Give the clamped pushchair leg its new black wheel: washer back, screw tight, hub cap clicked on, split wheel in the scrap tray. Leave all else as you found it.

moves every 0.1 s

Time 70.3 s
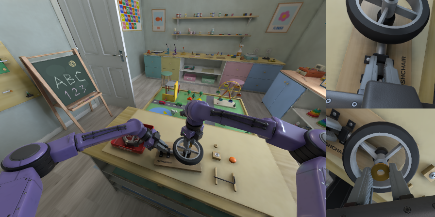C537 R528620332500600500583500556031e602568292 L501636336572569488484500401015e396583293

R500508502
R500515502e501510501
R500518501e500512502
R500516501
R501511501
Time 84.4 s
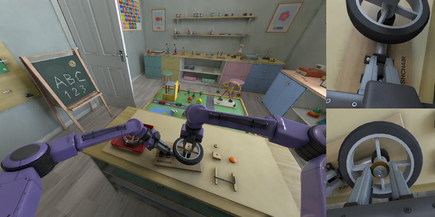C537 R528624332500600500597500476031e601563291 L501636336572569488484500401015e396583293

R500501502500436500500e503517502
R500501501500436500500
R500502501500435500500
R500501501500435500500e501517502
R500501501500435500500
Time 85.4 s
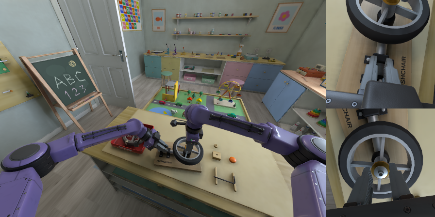C537 R528624332500600500514500599031e602575292 L501636336572569488484500401015e396583293

R500501501500500500469
hold
hold
hold
R500501501499512500500e500500500
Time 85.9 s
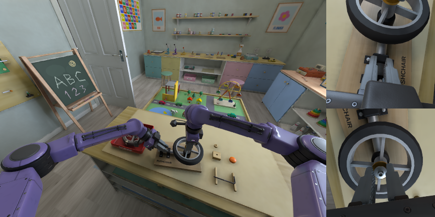C537 R528624332500600501514499599022e602575292 L501636336572569488484500401015e396583293

R500501501499533500500
R500501501499552500500e500490499
R500501501499562500500
R500501501499564500500
R500501501500565500500e500486498
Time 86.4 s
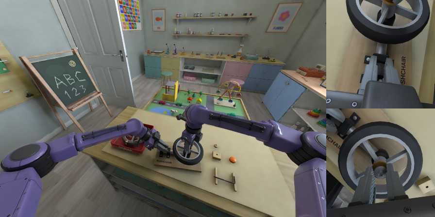C537 R528624332500600500576500565022e602570292 L501636336572569488484500401015e396583293

R500501501500565500500
R500501501500565500500
R500501501500565501500
R500501501500565501500e498485497
R500501501500565501500
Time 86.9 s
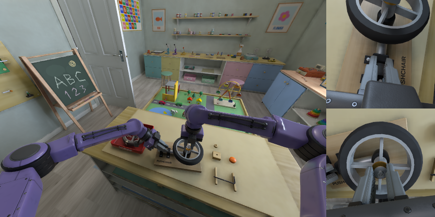C537 R528624332500600500596500471022e601562291 L501636336572569488484500401015e396583293

R500501501500564501500
R500501501500564501500e497485497
R500501501500565501500
R500501501500565501500
R500501501500565500500e495483496
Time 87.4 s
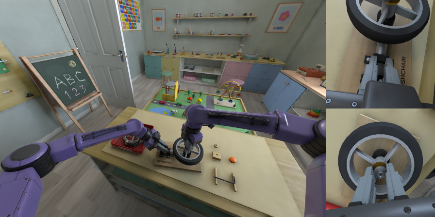C537 R528624332500600500528500404022e599555290 L501636336572569488484500401015e396583293

R500501501500564500500
R500501501500565500500
R500501501500565500500e492480495
R500501501500565500500
R500501501500564500500e491481495
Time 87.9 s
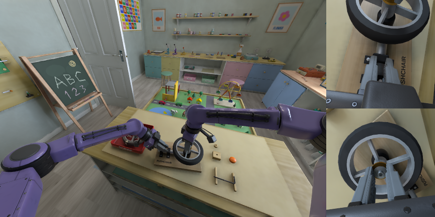C537 R528624332500600500435500424022e595546288 L501636336572569488484500401015e396583293

R500501501500564500500
R500501501500565500500e487479493
R500501501500565500500
R500501501500565500500e483478492
R500501501500564499500
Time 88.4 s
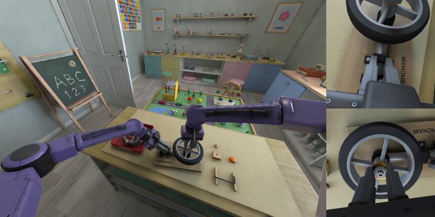C537 R528624332500600500401500513022e589536285 L501636336572569488484500401015e396583293

R500501501500565500500e479477492
R500501501500565500500
R500501501500565500500e475478491
R500501501500564500500
R500501501499564500500e471481490
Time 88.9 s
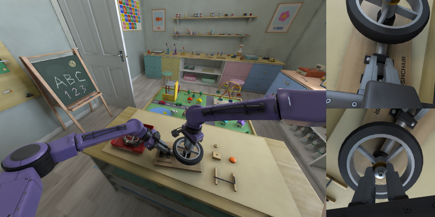C537 R528624332500600500458500591022e579527281 L501636336572569488484500401015e396583293

R500501501499564500500
R500501501500553500500e474486491
R500501501500532500500
hold
hold
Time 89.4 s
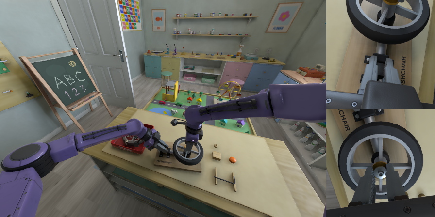C537 R528624332500600500524500597022e569521277 L501636336572569488484500401015e396583293

hold
R500501501500500500510
R500501501499500500509
hold
hold
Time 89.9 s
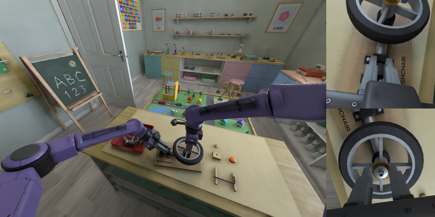C537 R528624332500600500524500597031e569521278 L501636336572569488484500401015e396583293

R501501502500496500500
R501501502500477500500
R500501501500456500500e522512507
R500501501500442500500
R500501501500437500500e531521511
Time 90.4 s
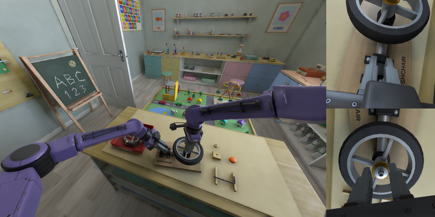C537 R528624332500600500481500598031e575524279 L501636336572569488484500401015e396583293

R500501502500436500500
R500501502500436500500e528524511
R500501502500436500500
R500501502500435500500e524525510
R500501501500435500500
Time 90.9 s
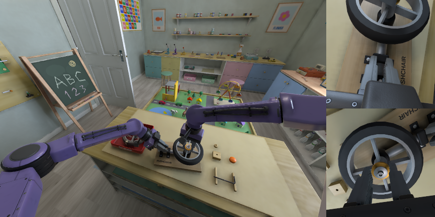C537 R528624332500600500408500538031e587534284 L501636336572569488484500401015e396583293

R501501501500435500500e519525509
R501501501500436500500
R500501502500436500500e515525508
R500501502500436499500
R500501502500435499500
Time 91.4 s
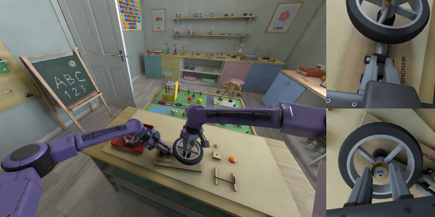C537 R528624332500600500418500443031e594545287 L501636336572569488484500401015e396583293

R500501501500435500500e510521505
R500501501499435500500
R500502501499436500500e509522505
R500501502500436500500
R500501502500436500500
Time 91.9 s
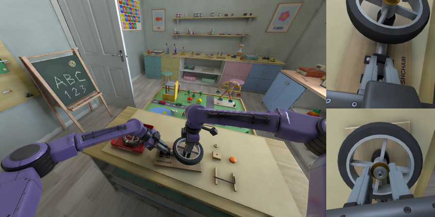C537 R528624332500600500503500400031e598553289 L501636336572569488484500401015e396583293

R500501501500435500500e506519504
R500501501500435500500
R500501501500435500500
R500501502500436500500e504518503
R500502502500436500500
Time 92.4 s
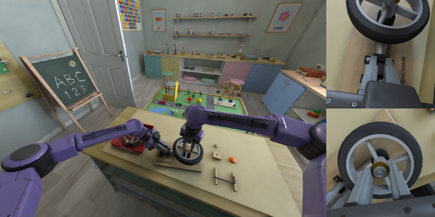C537 R528624332500600500585500448031e601561291 L501636336572569488484500401015e396583293

R500502502500436500500
R500501501500435500500e503518502
R500501501500435500500
R500501501500435500500
R500501502500435500500e501517502
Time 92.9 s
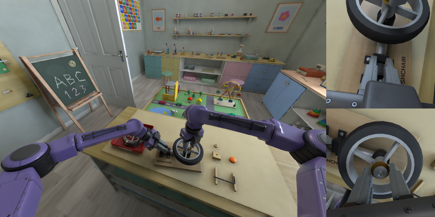C537 R528624332500600500590500543031e602569292 L501636336572569488484500401015e396583293

R500501501500435500500
R500501501500435500500
R501501501500439500500e499515502
R501501502500458499500
R500501502500479499500
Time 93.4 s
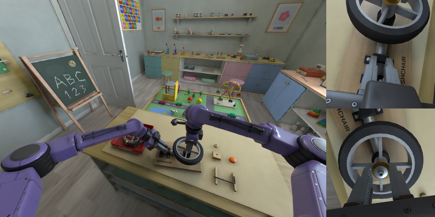C537 R528624332500600500520500598031e602575292 L501636336572569488484500401015e396583293

hold
R500501501499499500469
hold
hold
hold
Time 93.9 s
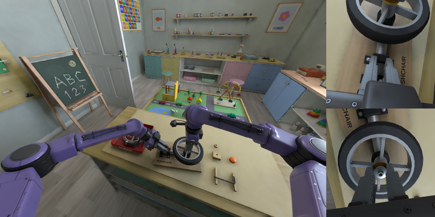C537 R528624332500600500514500599022e602575292 L501636336572569488484500401015e396583293

R500501501500504500500
R500501501500522500500
R500501501500543500500e500490499
R500501501499558501500
R500501501500564501500
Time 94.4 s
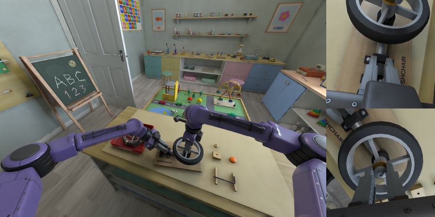C537 R528624332500600500562500579022e602572292 L501636336572569488484500401015e396583293

R500501501500565500500e500485498
R500501501499565500500
R500501501499564500500
R500501501500564500500e498485498
R500501501500565500500
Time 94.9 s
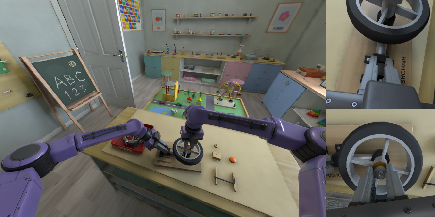C537 R528624332500600500600500491022e601565291 L501636336572569488484500401015e396583293

R500501501500565501500
R500501501500565501500e498485497
R500501501500565501500
R500501501500565501500
R500501501500565501500e497484496
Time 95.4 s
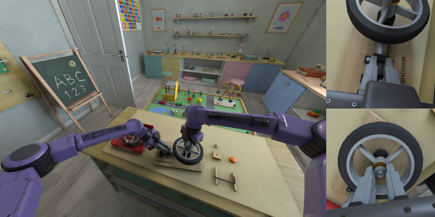C537 R528624332500600500547500412022e600558290 L501636336572569488484500401015e396583293

R500501501500565501500
R500501501500565500500
R500501501500564500500e494482496
R500501501500564500500
R500501501500565500500e493482495
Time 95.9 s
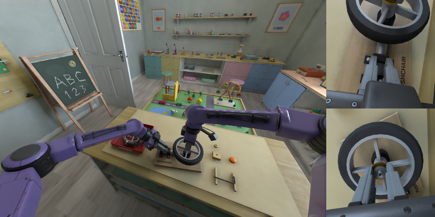C537 R528625332500600500451500413022e597550289 L501636336572569488484500401015e396583293

R500501501500565500500
R500501501500565500500e489480494
R500501501500564500500
R500501501500564500500e486479494
R500501501500565500500
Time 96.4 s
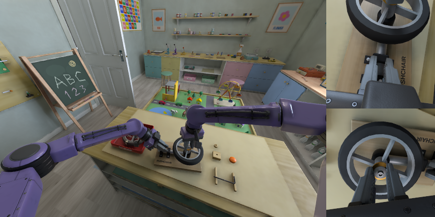C537 R528624332500600500400500493022e592540286 L501636336572569488484500401015e396583293

R500501501500565500500e482477493
R500501501500565500500
R500501501500564500500e478478492
R500501501499564500500
R500501501499565500500e474479491
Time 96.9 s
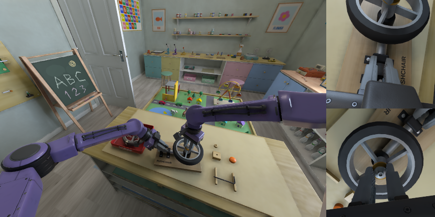C537 R528625332500600500440500580022e583530282 L501636336572569488484500401015e396583293

R500502501500565500500
R500502501500565500500e470480489
R500502501500561500500
R500501501500542500500
R500501501500521500500
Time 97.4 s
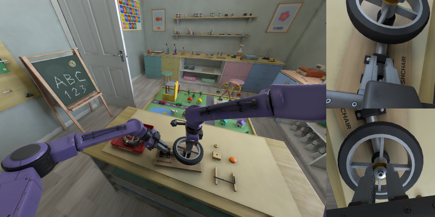C537 R528625332500600500521500598022e570521278 L501636336572569488484500401015e396583293

hold
hold
hold
R500501501499500500510
R500501501499500500509
hold
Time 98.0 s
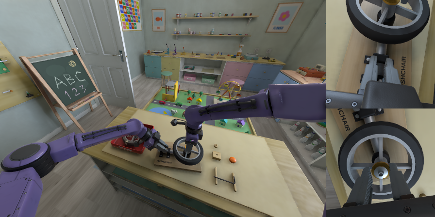C537 R528625332500600500524500597031e569521278 L501636336572569488484500401015e396583293

hold
R500501502500488500500
R500501502500467500500
R500501501500448500500
R500501501500438500500e529518510
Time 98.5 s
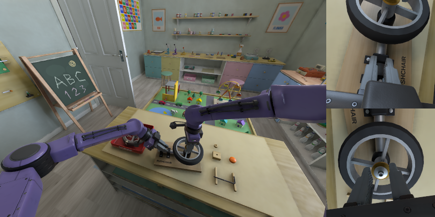C537 R528625332500600500491500600031e573523279 L501636336572569488484500401015e396583293

R501501501500436500500
R501501502500436500500e530523511
R500501502500436500500
R500501502500435500500e525524511
R500501502500435500500
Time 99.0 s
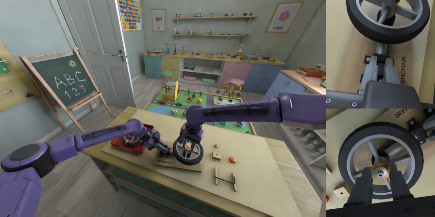C537 R528625332500600500412500547031e585533283 L501636336572569488484500401015e396583293

R500501501500435500500e521525509
R500501501500436500500
R500501501499436500500e516525508
R500501502499436500500
R500502502500435500500e512523507
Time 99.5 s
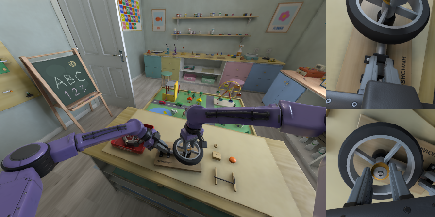C537 R528625332500600500412500452031e593543287 L501636336572569488484500401015e396583293

R500502501500435500500
R500501501500435500500e511522505
R500501501500436500500
R500501502500436500500e508521505
R500501502500436500500
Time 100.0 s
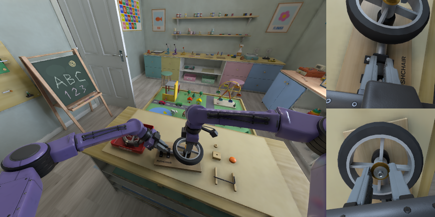C537 R528625332500600500493500400031e598552289 L501636336572569488484500401015e396583293

R500501501500435500500e506520504
R500501501500435500500
R500501501500435500500
R500501502500436500500e503518504
R500501502500436500500
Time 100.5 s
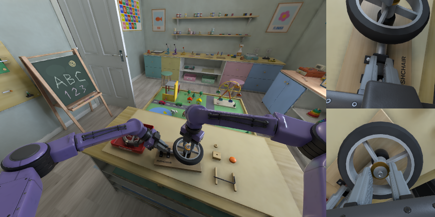C537 R528624332500600500580500440031e600560290 L501636336572569488484500401015e396583293

R501501501500436500500
R501501501500435500500e503517502
R500501501500435500500
R500502502500435500500
R500501502500435500500e502517502
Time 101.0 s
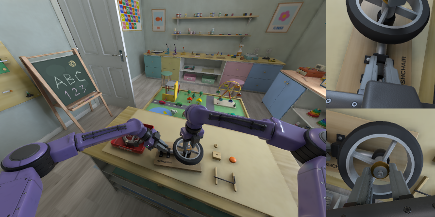C537 R528624332500600500594500534031e602567291 L501636336572569488484500401015e396583293

R500501501500435500500
R500501501500435500500
R500501501500436500500e500518502
R500501502500448500500
R500501502499469500500
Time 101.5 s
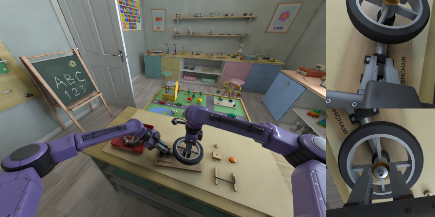C537 R528625332500600500526500597031e602575292 L501636336572569488484500401015e396583293

R500501502500487500500
hold
R500501501500500500469
hold
hold
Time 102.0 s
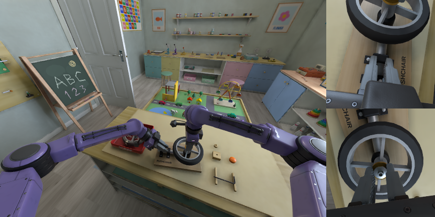C537 R528625332500600500514500599022e602576292 L501636336572569488484500401015e396583293

hold
R500501501500512500500
R500501501499534500500
R500501501499553500500e500488499
R500501501500563500500
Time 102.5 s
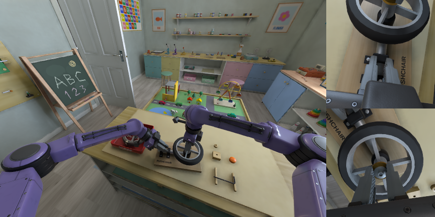C537 R528625332500600500554500584022e602573292 L501636336572569488484500401015e396583293

R500501501500565500500
R500501501499565500500e499484498
R500501501499566500500
R500501501500566500500
R500501501500566500500e498485498
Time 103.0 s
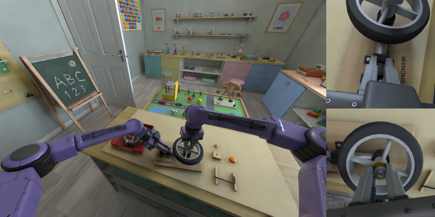C537 R528624332500600500600500499022e601565291 L501636336572569488484500401015e396583293

R500501501500566501500
R500501501500566501500
R500501501500566501500e497484497
R500501501500566501500
R500501501500566501500
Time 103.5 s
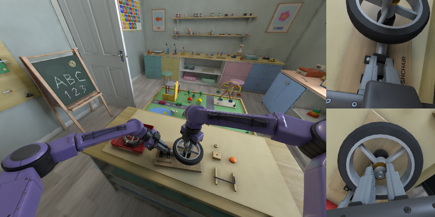C537 R528625332500600500552500414022e600558290 L501636336572569488484500401015e396583293

R500501501500566500500e496483496
R500501501500566500500
R500501501500566500500
R500501501500566500500e493481495
R500501501500566500500
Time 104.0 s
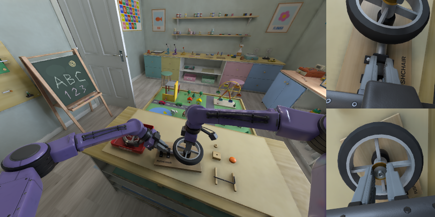C537 R528625332500600500454500411022e597550289 L501636336572569488484500401015e396583293

R500501501500565500500e491481495
R500501501500565500500
R500501501500566500500e487478494
R500501501500566500500
R500501501500566500500e484478493
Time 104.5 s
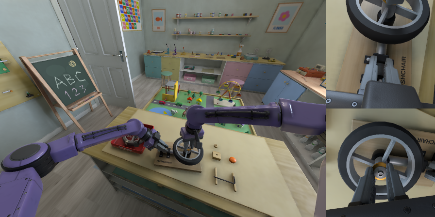C537 R528625332500600500400500491022e592540286 L501636336572569488484500401015e396583293

R500501501500566500500
R500501501500566500500e480478492
R500501501500566500500
R500501501499565500500e475478491
R500501501499559500500
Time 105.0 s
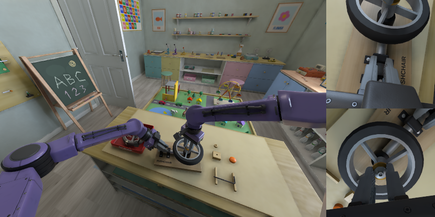C537 R528625332500600500440500580022e582530282 L501636336572569488484500401015e396583293

R500501501500546500500e481485493
R500501501500536500500
R500501501500530500500
R500501501500529500500
R500501501499528500500e487493496
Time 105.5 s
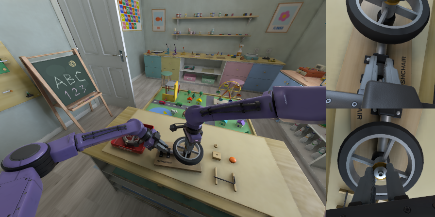C537 R528625332500600500489500599022e574524279 L501636336572569488484500401015e396583293

R500501501499529500500
R500501501500529500500
R500501501500524500500
R500501501500515500500
hold
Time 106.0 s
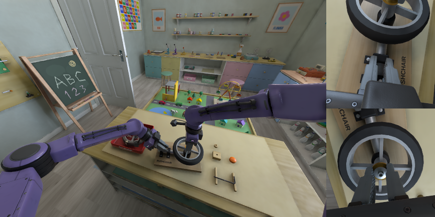C537 R528625332500600501521499598022e569521277 L501636336572569488484500401015e396583293

hold
R501501501499502500500
hold
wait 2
R501501501499514500500e479492494
R501501501499524500500e464488489
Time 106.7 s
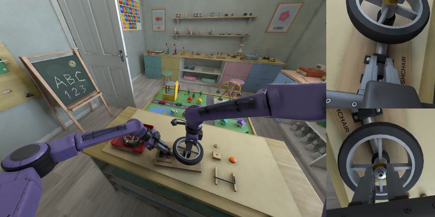C537 R528625332499600500529500596023e567520277 L501636336572569488484500401015e396583293

R501501501499523499500
R500501501500513499500
hold
hold
hold
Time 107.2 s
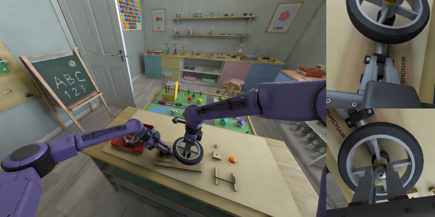C537 R528625332500600500542500591022e559518274 L501636336572569488484500401015e396583293

R501501501500503500514
hold
hold
hold
R500496501500499500500
